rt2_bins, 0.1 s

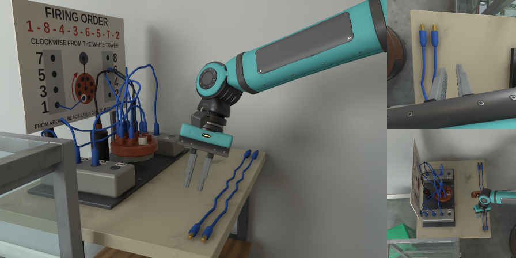R 604 -260 872, 24 27 -93, 97 -9 22, 18. Camera 571 387 1142, 5 -97 -22, -100 -5 0

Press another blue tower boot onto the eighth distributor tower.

0 126 139 128 134 136 120 213
